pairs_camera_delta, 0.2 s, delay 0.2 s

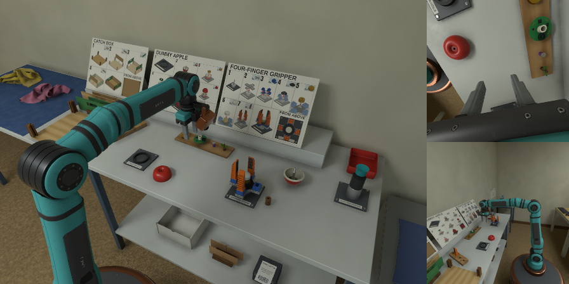R -93 -37 1217, 4 80 60, 56 -52 65, 48. Base. Camera 891, -3 -79 -61

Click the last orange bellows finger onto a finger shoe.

position x=-98 y=-42 z=+73 rotation rx=+0.3 ry=+2.0 rz=+2.2 | base forward=+0 left=+0 turn_left=+0.0
